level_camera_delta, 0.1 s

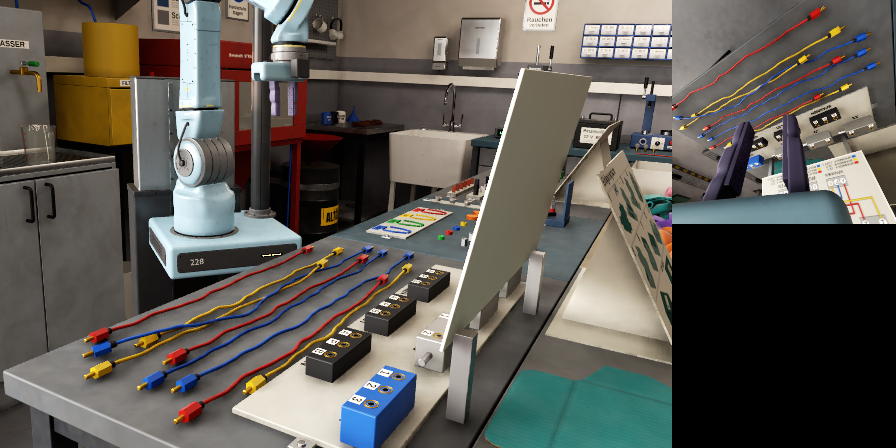R -87 73 1209, 4 100 -5, 74 0 67, 29. Camera 393, 1 24 97, 100 -4 0

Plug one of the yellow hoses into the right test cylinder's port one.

R533528496496473495491
